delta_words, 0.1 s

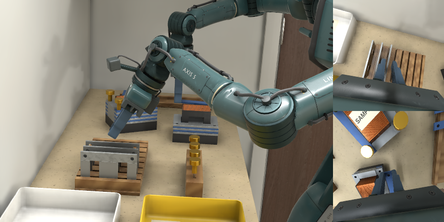R 54 463 1497, 0 100 0, 4 0 100, 19. L -92 435 1142, -50 86 2, 3 -1 100, 17. Base. Camera 553, 2 32 95, 100 -5 0

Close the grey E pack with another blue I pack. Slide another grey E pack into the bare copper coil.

R right 0 tipaway 0 close 10 L down 3 B500500500
